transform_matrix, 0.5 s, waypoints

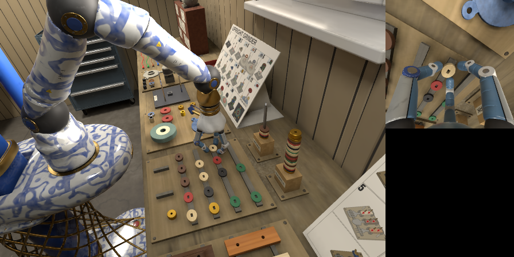R 507 -51 10, -1 1 -100, 100 1 -1, 34, tips 0 -25 146, 22 13 146, -21 13 146. Base. Camera 393 -598 532, 8 79 -61, 97 -21 -14
matrix: -0.010 1.000 -0.009 0.507 1.000 0.010 0.008 -0.051 0.009 -0.009 -1.000 0.010; gripper: 0.034; thumb: 0.000 -0.025 0.146; index: 0.022 0.013 0.146; middle: -0.021 0.013 0.146
base: 0.000 0.000 0.000

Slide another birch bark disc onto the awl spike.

matrix: -0.010 1.000 -0.008 0.509 1.000 0.010 0.008 -0.052 0.008 -0.008 -1.000 0.031; gripper: 0.012; thumb: 0.000 -0.021 0.146; index: 0.019 0.011 0.147; middle: -0.019 0.011 0.146
